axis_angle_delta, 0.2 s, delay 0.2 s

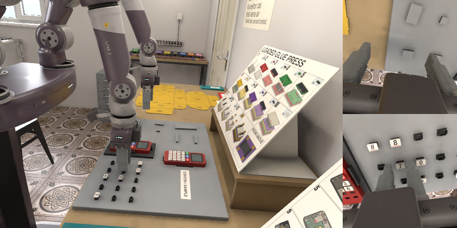R 379 -136 885, 0 0 -100, -1 -100 0, 24. L 403 218 943, 1 0 -100, 0 -100 0, 94. Base. Camera 502 -679 1274, 0 92 -39, 100 3 7

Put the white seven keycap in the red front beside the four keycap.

right position: -0.1 -0.1 -1.0; rotation: -0.02 -0.65 -0.76 0.1
left position: 0.0 0.0 0.0
base: 0.0 0.0 0.0
